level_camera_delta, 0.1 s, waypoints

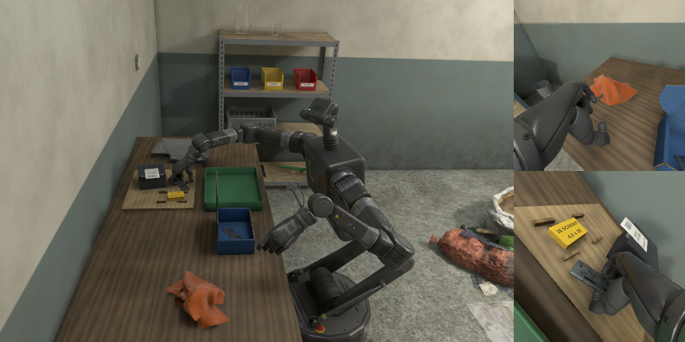R -309 960 1701, 0 100 0, -90 0 -44, 20, tips 17 23 106, 17 74 107, 6 43 75, -10 40 66, -22 39 59. L 58 813 1069, -51 82 24, 57 11 82, 27, tips 16 -18 107, 16 -76 107, 6 -44 74, -10 -40 66, -21 -39 60. Base. Camera 967, 2 46 89, 100 -4 0

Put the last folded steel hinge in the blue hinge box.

R501502499500499500496t500504499i500496499m500500498r500500498l501501499 L500500500500500500501t500501500i501499501m500500500r500500499l501500500 B500500500
